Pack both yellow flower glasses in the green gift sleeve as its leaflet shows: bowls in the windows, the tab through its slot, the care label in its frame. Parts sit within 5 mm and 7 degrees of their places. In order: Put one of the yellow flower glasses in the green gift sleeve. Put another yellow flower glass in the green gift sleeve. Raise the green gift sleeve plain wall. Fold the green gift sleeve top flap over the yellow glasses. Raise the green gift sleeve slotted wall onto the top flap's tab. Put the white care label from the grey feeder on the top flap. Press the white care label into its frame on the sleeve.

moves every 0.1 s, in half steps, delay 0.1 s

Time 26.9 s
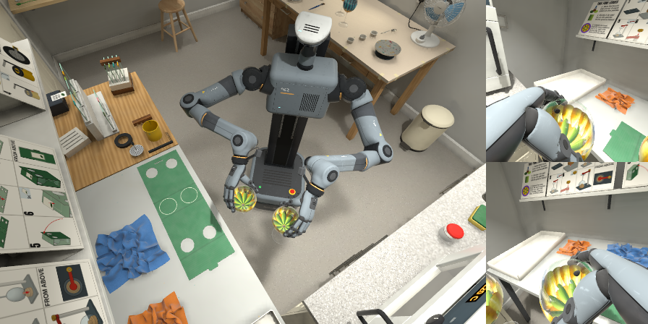C559 R496731347542574448422500437096t516493623i530613619m506607625r482604622e439718456 L532731326433574496494500600096t517505624i529391621m506392624r482396622e637730394

Ri501496502m499486501 Li502505502m498513501 B500500426
Ri501496502m499486501 Li502506503m498513502 B500500430
Rt500516503i501496502m499486501 Li502506503m497513502 B500500433
Ri501495502m499486501 Li502506502m497513501 B500500439
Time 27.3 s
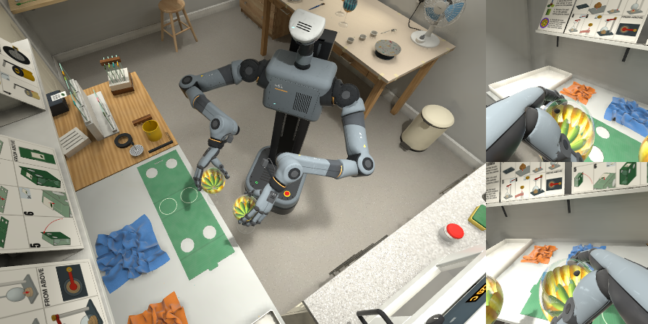C559 R467731365529574440410500456096t517493624i530613619m506606625r482604622e436718485 L496731338434574510516500599096t517505624i530389621m506392624r482396622e615730380

Ri501495502m499486501 Li502508502m497513501r500501500 B500500443
Ri501495502m499486501 Li502507502m497513501 B500500448
R503498500t501517503i501496502m499486501 Li502506502m497513501 B500500452
Ri501496502m499486501 L503498500i502505502m497513501r500502500 B500500458
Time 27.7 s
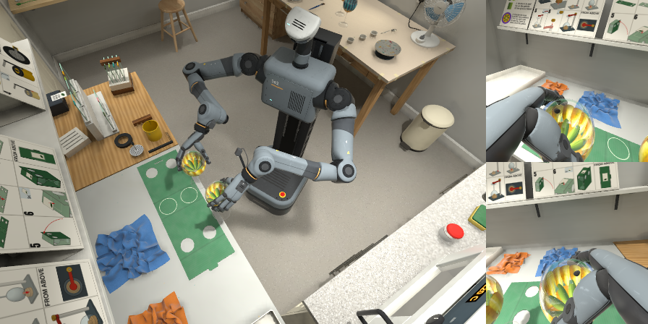C559 R445731387517574435403500474096t517492623i530612619m506606625r482604622e438718512 L469731354437574523535500594096t517505624i529391621m506392625r482396622e591730372

Ri501496502m499486501 Li502505502m497513501 B500500464
R502498499t501516503i501495502m499486501 L504498499i502505502m497513501r500503501 B500500471
R503498498i501495502m499486501 Li502505502m497513501r500503501 B500500476
Ri501495502m499486501 Li502506502m497513501r500503501 B500500482
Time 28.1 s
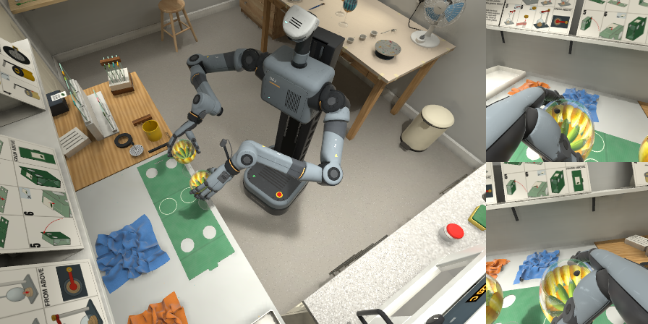C559 R436731398511574434401500484096t517493624i530613619m506606625r482604622e440718521 L457731363440575529543500590096t517505624i529390621m506392625r482397622e582730370

Ri501496502m499486501 L503498498i502506502m497513501r499502501 B500500488
R503498500i501496502m499486501 Li502506502m497513501r499502500 B500500495
Ri501496502m499486501 Li502505502m497513501r499502500
Ri501495502m499486501 Li502505502m497513501r499502500
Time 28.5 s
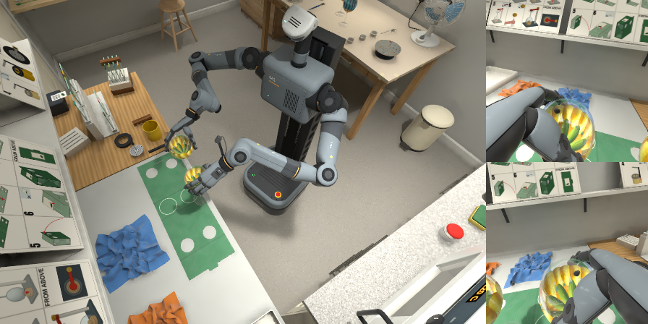C559 R433731403508574433401500487096t517493623i530613619m506606625r482604622e441718526 L452731367441574531547500588096t517506624i529391621m506392625r482397622e578730370

Ri501495502m499486501 Li502505502m497513501r499503501
Ri501495502m499486501 Li502506502m497513501r500503501
Ri501496502m499486501 Li502506502m497513501r500503501
Ri501496502m499486501 Li502505502m497513501r499503501
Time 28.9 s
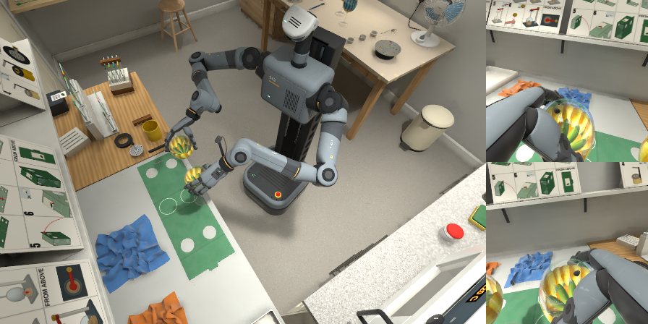C559 R433731403508574434401500487096t517493623i530612619m506606625r482604622e441718526 L453731367441574531547500588096t517505624i529390621m506392625r482397622e578730370

Ri501496502m499486501 Li502505502m497513501r499502501
Ri501495502m499486501 Li502505502m497513501r499502501
Ri501495502m499486501 Lt500484502i502506502m497513501r499502500
Ri501495502m499486501 Li502506502m497513501r499502500
R492502506500504500500i501496502m499486501 L489502499500502500500i502506502m497513501r499502500
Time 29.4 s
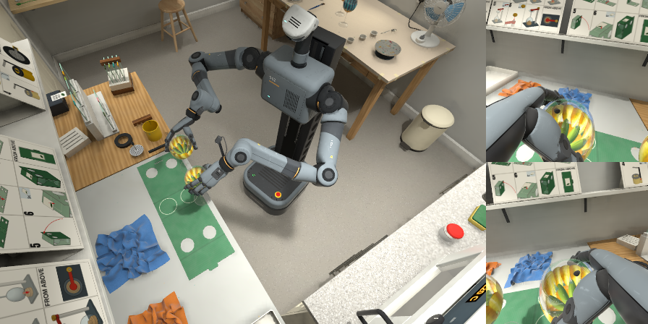C559 R433731403509574434401500487096t517493623i530612619m506606625r482604622e441718526 L453731367441574531547500588096t517505624i529390621m506392625r482397622e578730370

R480506510500512500500i501496502m499486501 L472508496500506500500i502505502m497512501r499503501
R467512516500518500500i501496502m499486501 L446516496500510500500i502505502m497512501r499503501
R461516518500520500500i501495502m499486501 L424522493500512500500i502505502m497512501r499503501
R456516518500522500500i501495502m499486501 L409528489500514500500i502505502m497512502r499502500
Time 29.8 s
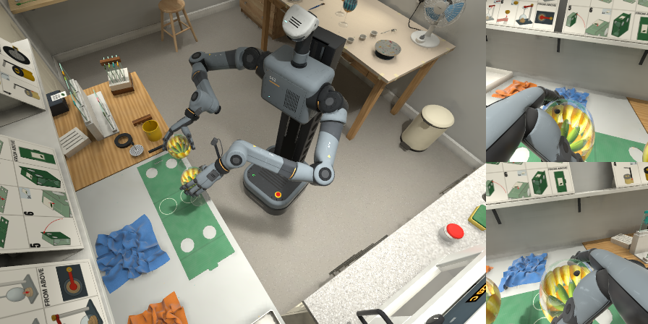C559 R428733405502574433400500497096t517493623i530613619m506606625r482604622e442719526 L444734366443575534552500586096t517504624i529391621m506393624r482397622e569728371

R458514517500522500500i501495502m499486501 L401530490500516500500i502505502m497512502r499502500
R459514519501522502500i501496502m499486501 L401530490498516501500i502505502m497512502r499502500
R459514519501522502500i501496502m499486501e500500500 L401530490500516503500i502505502m497512501r499502501
R461516518500520500500i501496502m499486501 L411530490501514502500i502505502m497512501r499502501
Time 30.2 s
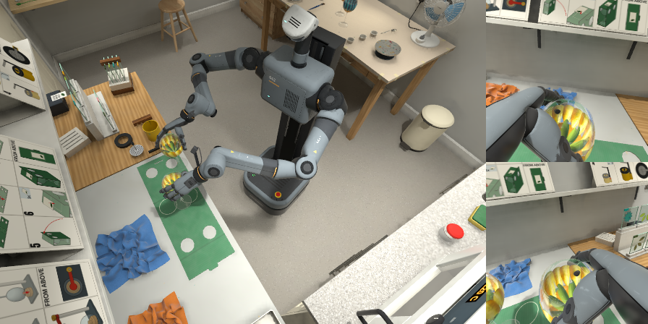C559 R419736408493574433401500511096t517493623i530613619m506606625r482604622e442721526 L426740365447575541561500580096t517505624i529391621m506393625r482398622e555724376

R461514518500522500500i501495502m499486501 L426528492500512500500i502505502m497512501r499502501
R465514517500520500500i501495502m499486501 L454530495498506501500i502506502m497512501r499501500
R473508513500516500500i501495502m499486501 L482530499498502501500i502506502m497511501r499501500
R484506509501510502500i501496502m499486501 L499522498i502506502m497511501r499501500
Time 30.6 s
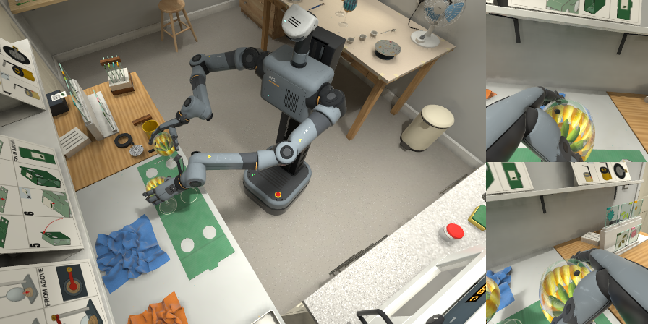C559 R409740413482574436404500528096t517493623i530612619m506606625r482604622e443722525 L410748363451574546568499573096t517505624i529391621m506393625r482397622e537716388

Ri501496502m499486501 Li502505502m497512501r499502500
Ri501496502m499486501 Li502505502m497512501r499502500
Ri501495502m499486501 Li502505502m497512501r499502500
Ri501495502m499486501 Li502505502m497511501r499502501
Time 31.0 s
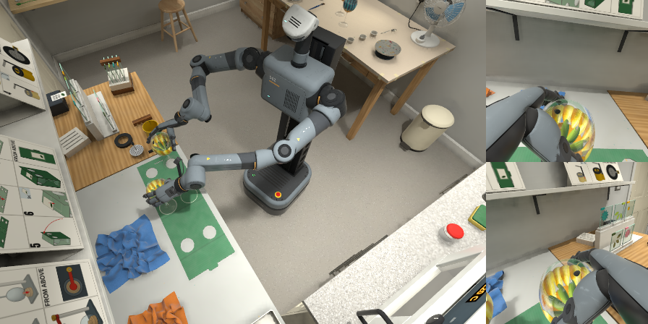C559 R408741413479574436405500531096t517493623i530613619m506606625r482604622e443722525 L410750363451574546568500573096t517505624i529391621m506393625r482398622e537716389

Ri501495502m499486501 Li502505502m497511501r499502501
Ri501496502m499486501 Li502506502m497511501r499502501
R503494500i501496502m499486501 L503496500i502506502m497511501r499501500
Ri501496502m499486501 Li502506502m497511501r499501500
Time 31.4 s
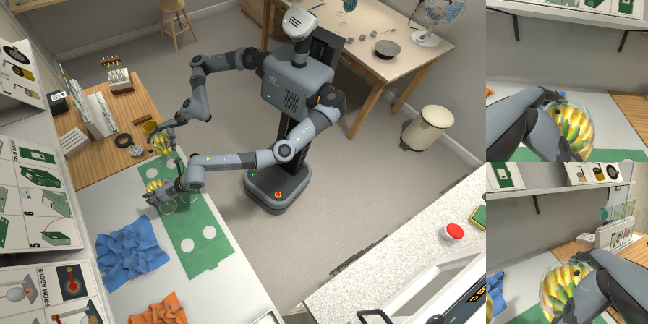C559 R408741413479574436405500531096t517493623i530613619m506606625r482604622e443722525 L410750363451574546568500573096t517505624i529391621m506393625r482397623e537716388

Ri501495502m499486501 Li502505502m497511501r499501500
Ri501495502m499486501 Li502505502m497511501r499502500
Ri501495502m499486501 Li502505502m497511501r499502500
Ri501496502m499486501 L500500500i502506502m497511501r499502500
Ri501496502m499486501 L498504497503500500500i502506502m497511501r499502501
Ri501496502m499486501 L496510495506500501500i502505502m497511501r499503501
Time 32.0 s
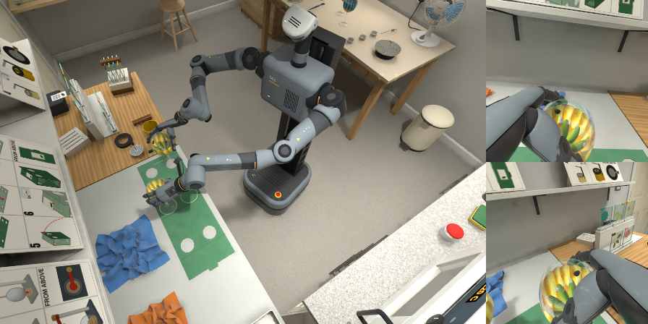C559 R408740413479574436405500531096t517493623i530613619m506606625r482604622e443722525 L410750363451574546568500573096t517505624i529391621m506393625r482398622e537716389

Ri501495502m499486501 L498510497t500484503i502505502m497511501r499503501
Ri501495502m499486501 L500510500i502505502m497511501r499502500
Ri501495502m499486501 Li502506502m497511501r499501500
Ri501496502m499486501 Li502506502m497511501r499501500
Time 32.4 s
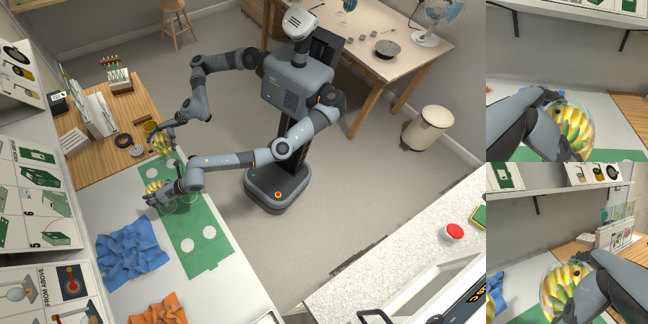C559 R408740413479574436405500531096t517493623i530613619m506606625r482604622e443722525 L409751362451573548568498573096t517506624i529390621m506393625r482398622e534715391

Ri501496502m499486501 Li502506502m497511501r499502501
Ri501496502m499486501 L499506498i502506502m497512501r499502501
Ri501495502m499486501 Li502506502m497512501r499502501
Ri501495502m499486501 Li502505502m497512501r499501500
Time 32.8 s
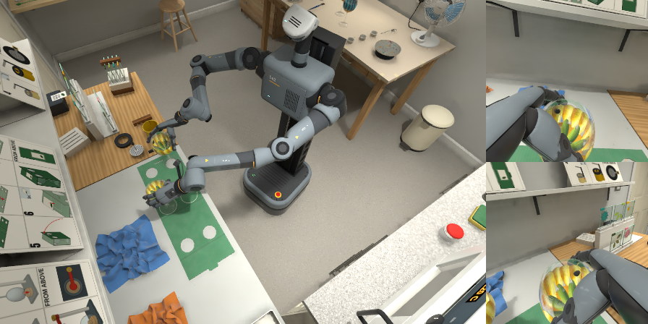C559 R408740413479574436405500530096t517493623i530613619m506606625r482604622e443722525 L410751362451573548568498573096t517506624i529390621m506392625r482397622e534715391

Ri501495502m499486501 Lt499489502i501503501m498508501r499501500
Ri501496502m499486501 Lt500498500i500501500m500502500
Ri501496502m499486501 L500506500t500501500i500500499m500499500r500499500
Ri501496502m499486501 L500506500t500502499i500498499m500498499r500498499
Rt502516503i501495502m499486501 Lt500502500i500497499m500498499r500497499
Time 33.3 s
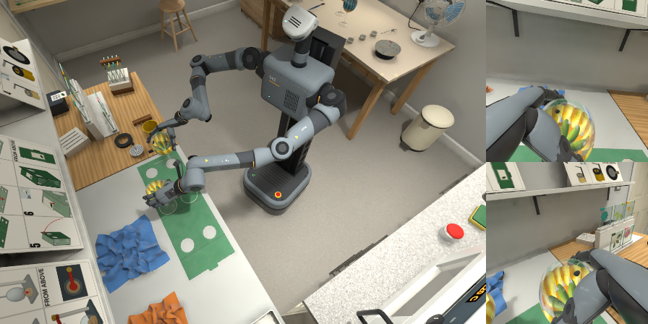C559 R408740413479574436405500531096t517493623i530613619m506606625r482604622e443722525 L409752362451573548568498573096t518508623i530390620m506391624r482396622e534715391

Ri501495502m499486501 Lt500502499i500497498m500498498r500497499
Ri501495502m499486501 Lt500508497i501493495m500494496r499492496
Rt501516503i501496502m499486501 Lt500517493i502487491m500490494r499487492
Rt500516503i501496502m499486501 Lt499519490i502487490m500490492r499486491
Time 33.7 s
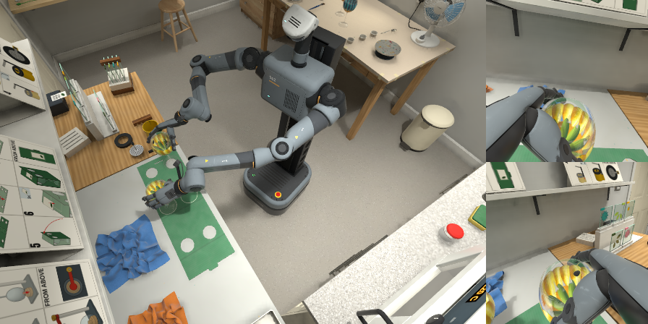C559 R408740413479574436405500531096t518493624i530612619m506606625r482604622e443722525 L409752362451573547568498573096t518513621i530384616m506386621r482390619e534716391

Ri501496502m499486501 Lt499514491i501490493m500491493r499491494
Ri501495502m499486501 Li500497497r499493495
Ri501495502m499486501 Li500501501
Ri501495502m499486501 Li500503503
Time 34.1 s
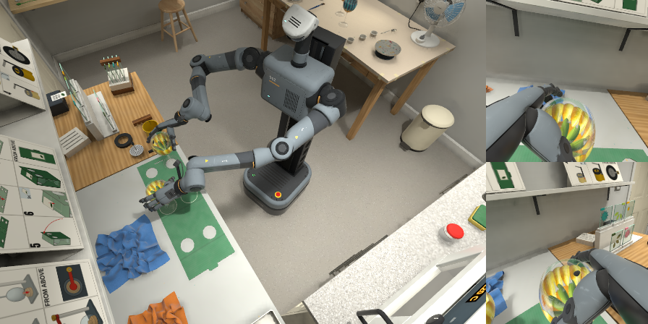C559 R408740413479574436405500531096t517492623i530613619m506606625r482604622e443722525 L409752362451573547568498573096t517528614i532373608m506376613r480377610e534716391

Ri501496502m499486501 Lt500502498i500503503
Ri501496502m499486501
Ri501496502m499486501 Lt500500499
Ri501495502m499486501 L502494499
Ri501495502m499486501 L505482496
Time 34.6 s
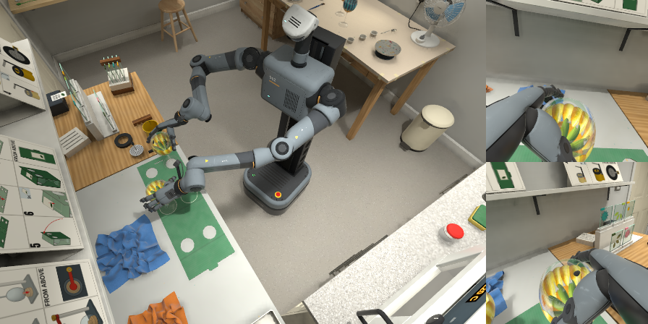C559 R408740413479574436405500531096t517492623i530613619m506606625r482604622e443722525 L409752362451573547568498573096t517531611i531376611m506375613r480375609e534716391

R503500498i501495502m499486501 L508468494
R513500485i501496502m499486501 L511458491
R526502468i501496502m499486501 L513448490
R540506447i501496502m499486501e497518444 L514434489
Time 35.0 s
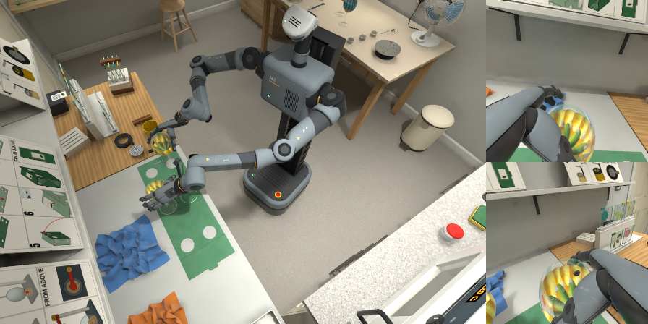C559 R409741412479574436405500531096t517492623i530613619m506606625r482604622e443723524 L411746361451573547568498574096t517531610i531376611m506375613r480375609e536715388

R550510431i501495502m499486501e498518426 L521424481e521474469
R556508422i501495502m499486501e503520415 L536430468e533478464
R561508418i501495502m499486501e510520411 L555450453e546490458
R562510420i501496502m499486501e516516412 L569476442
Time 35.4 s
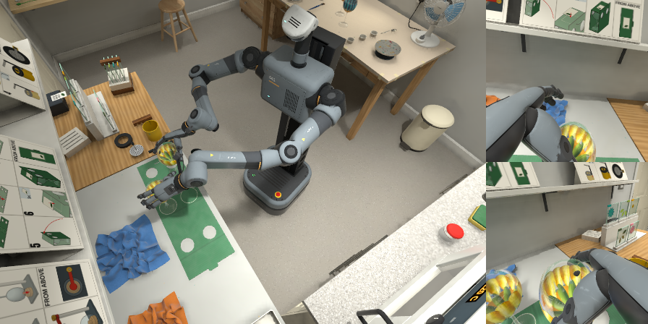C559 R418743398479574436405500531096t517492623i530612619m506606625r482604622e443727509 L415732357451573547568498574096t517531610i531376611m506375613r480375609e541710382

R560510421i501496502m499486501e520512414 L573496437
R557508426i501496502m499486501e522508420 L569504439
R548508438i501495502m499486501e522504433 L559504449
R531510458i501495502m499486501 L543502464
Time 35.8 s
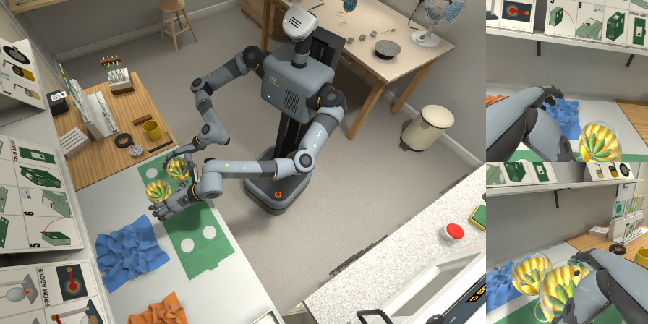C559 R433745379479574437405499531096t517492623i530613619m506606625r482604622e448730486 L432730342451573547568498574096t517531610i531376611m506375613r480375609e556713372

R517510479i501495502m499486501 L527500479
R506506495i501496502m499486501 L512498493
R501502502i501496502m499486501
Ri501496502m499486501
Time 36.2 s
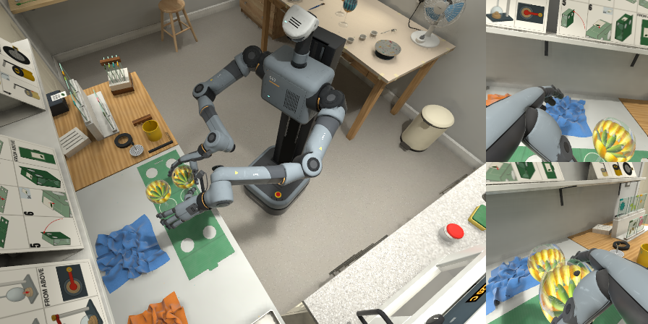C559 R436747375479574436405499531096t517492623i530613619m506606625r482604622e449731483 L437730338451573547568498574096t517531610i531376611m506375613r480375609e558713371

Ri501495502m499486501 L500500500
R500498500i501495502m499486501
Ri501495502m499486501
R498498501i501496502m499486501
Ri501496502m499486501
R500500500i501496502m499486501
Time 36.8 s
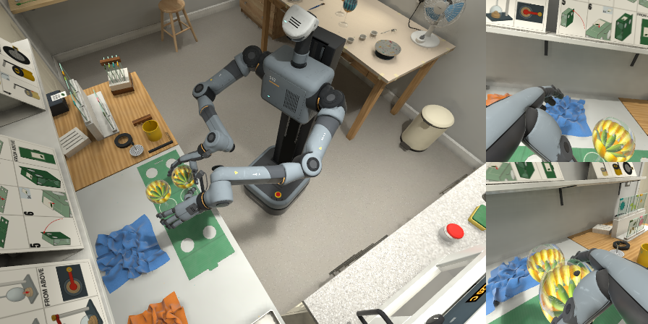C559 R436747375479574436405500531096t517492623i530613619m506606625r482604622e449731483 L436730338451573548568498573096t517531610i531376611m506375613r480375609e558713371

Ri501495502m499486501
Ri501495502m499486501
Ri501495502m499486501
R497502500i501496502m499486501
R492510499497500500500i501496502m499486501
